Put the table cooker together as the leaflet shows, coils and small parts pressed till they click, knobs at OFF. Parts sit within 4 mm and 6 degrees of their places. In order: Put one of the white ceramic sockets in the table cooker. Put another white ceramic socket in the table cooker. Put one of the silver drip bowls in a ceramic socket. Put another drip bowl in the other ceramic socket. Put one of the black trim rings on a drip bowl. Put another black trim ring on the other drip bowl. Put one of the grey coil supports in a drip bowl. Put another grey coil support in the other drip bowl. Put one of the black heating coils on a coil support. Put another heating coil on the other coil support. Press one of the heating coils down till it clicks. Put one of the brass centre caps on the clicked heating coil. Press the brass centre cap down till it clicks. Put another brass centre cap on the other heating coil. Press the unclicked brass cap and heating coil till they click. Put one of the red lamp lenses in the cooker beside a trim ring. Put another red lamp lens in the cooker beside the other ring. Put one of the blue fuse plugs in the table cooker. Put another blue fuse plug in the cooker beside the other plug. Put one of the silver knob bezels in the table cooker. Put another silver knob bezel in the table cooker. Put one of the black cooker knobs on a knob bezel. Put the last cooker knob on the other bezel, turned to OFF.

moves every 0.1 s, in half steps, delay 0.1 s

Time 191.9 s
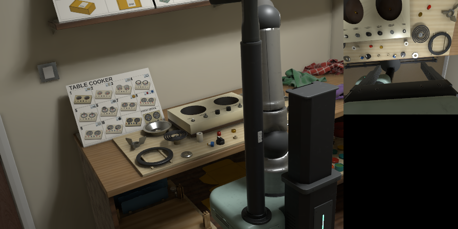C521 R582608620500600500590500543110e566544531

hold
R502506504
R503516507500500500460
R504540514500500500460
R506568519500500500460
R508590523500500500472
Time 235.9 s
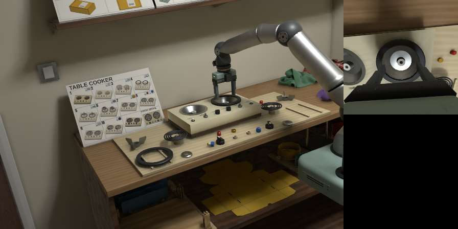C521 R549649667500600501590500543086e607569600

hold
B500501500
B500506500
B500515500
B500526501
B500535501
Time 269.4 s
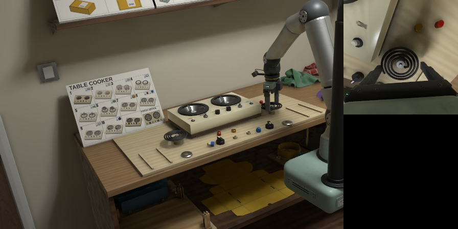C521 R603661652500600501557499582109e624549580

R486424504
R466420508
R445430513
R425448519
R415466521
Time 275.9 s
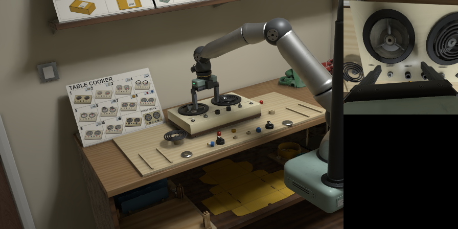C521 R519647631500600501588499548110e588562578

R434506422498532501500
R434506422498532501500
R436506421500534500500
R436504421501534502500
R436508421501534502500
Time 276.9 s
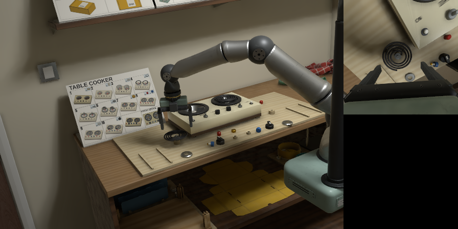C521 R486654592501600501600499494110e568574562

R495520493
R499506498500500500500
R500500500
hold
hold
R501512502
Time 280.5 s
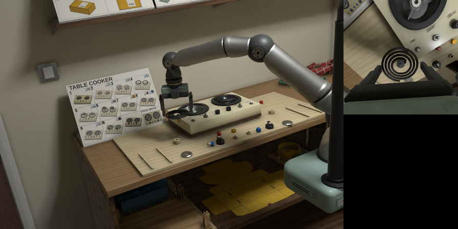C521 R491642608500600500600500492109e571573569

R538490588
R538498588
R539502586
R535504583
R532502575
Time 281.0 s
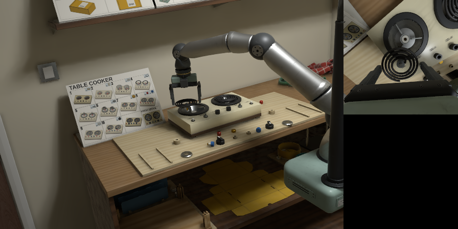C521 R502640632500600500600500492109e575574580

R524502557
R516502537
R508500518502502499500
hold
hold
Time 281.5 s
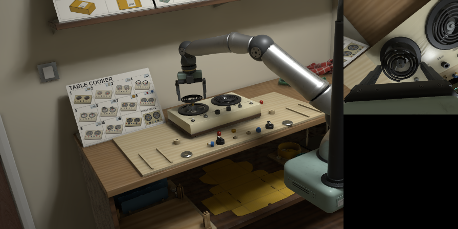C521 R508641646501600501600500491109e576577587

hold
hold
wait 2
R500512500
R500524500
R500532500
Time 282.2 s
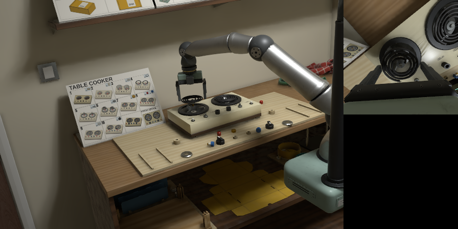C521 R508642646501600501600499491109e576577587

R500534500
R500530500
R499524498
R500520500
R500518500
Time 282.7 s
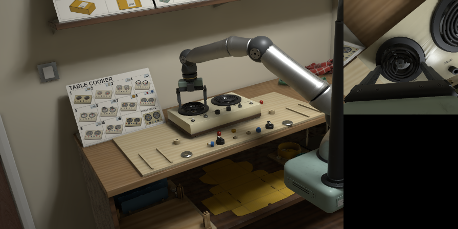C521 R507651646500600501600500491109e575578587

hold
R500504500
R500504500
hold
R500504500500500500510
hold
R500502500
R500500500
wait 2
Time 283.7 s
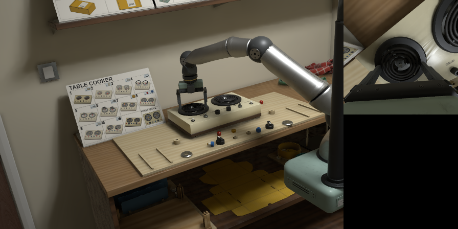C521 R508652646500600501600500491110e575578587

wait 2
R502490504
R501484506500500500460
R500488504500500500460
R501496502498500501476
hold
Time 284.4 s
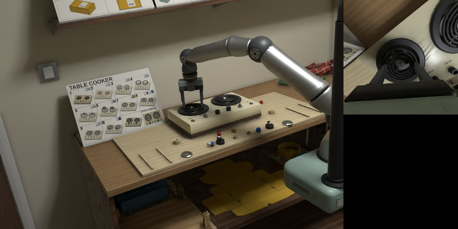C521 R508650647500600501600500492065e575578588

R501502502500500500500
R500508500
R500514500
R500510500
hold
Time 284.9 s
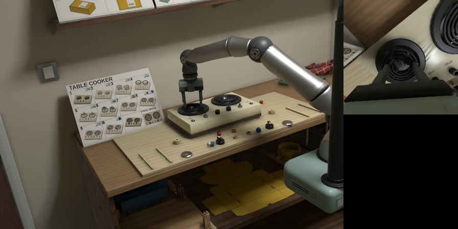C521 R508651647500600501600500492065e575578588

hold
R500512500
R500520500
R500526500
R500530500
R500530500
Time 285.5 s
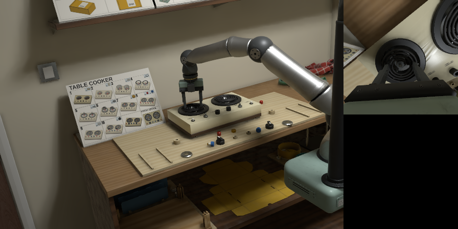C521 R508651647500600501600500492065e575579588

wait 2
R500514500
R503498497
R521484482500496500500
R541472465500492500471
R559476451500484500500
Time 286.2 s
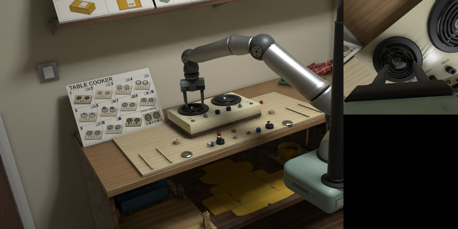C521 R512648643500600500600500495051e579572585

R569494442500478500500
R574502438500474500500
R574504438500474500500
R574506440499474498500
R574510440499474498500
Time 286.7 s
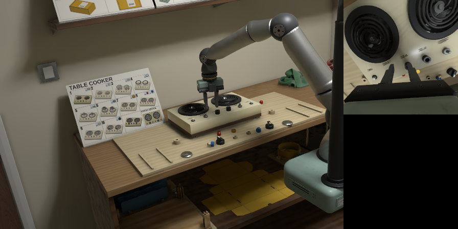C521 R532648626500600501598500519036e597555572

R571522441499474498500
R567536447499474498500
R554552457500476500500
R537560469500480500500
R519552483499488498500
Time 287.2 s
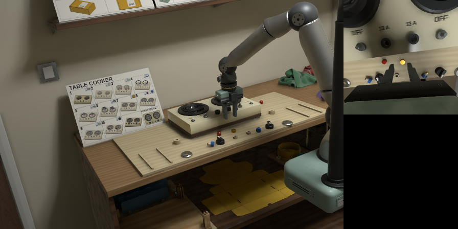C521 R548659613500600501591500541036e607549567

R508538494e484508503
R502520499500498500500
hold
R500500500
hold
R500500500
hold
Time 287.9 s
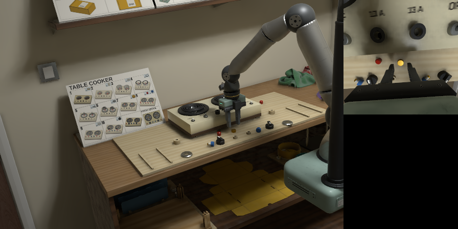C521 R549665612500600501590500543036e605550567

hold
R500514500
R498526501
R498530501
R500528500
R500516500
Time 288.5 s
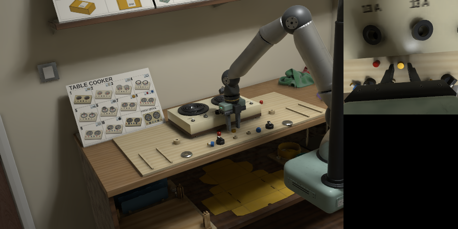C521 R549671612500600501590500543036e602552569

hold
hold
R500500500500500500464
hold
hold
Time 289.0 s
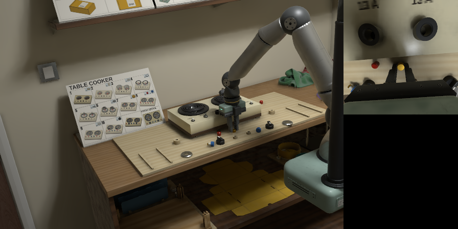C521 R549671612500600501590499543020e602552569

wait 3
R500484500
R498464501
R495442504
R489426509
R475422522
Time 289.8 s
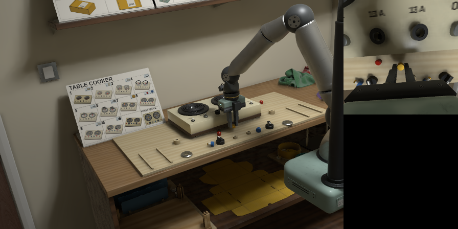C521 R548664612500600501590500543020e605550567

R459426535
R442444547
R433460553
R428476559
R426486562
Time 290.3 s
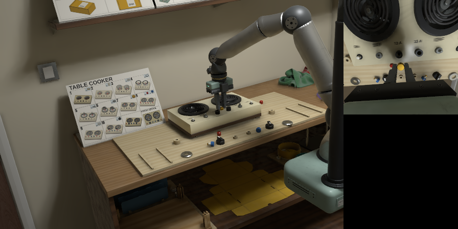C521 R536646623500600501590499543020e601553570

R424494561
R424498561
R428500559
R434502554
R450500541
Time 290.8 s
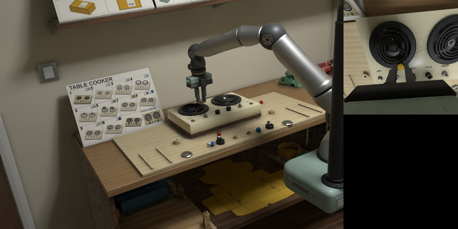C521 R514644642501600500590499543020e581572586

R468500527
R484500513
hold
hold
hold
